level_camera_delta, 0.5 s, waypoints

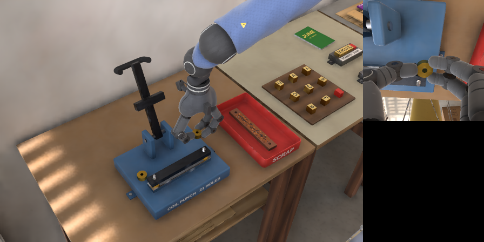R 36 882 822, -1 100 -1, 81 1 58, 15, tips 0 -20 157, 15 17 160, -15 17 160. Camera 1779, -1 71 71, 100 1 0

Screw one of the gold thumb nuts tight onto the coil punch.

R498491495500500500485t500508496i500490495m500490495
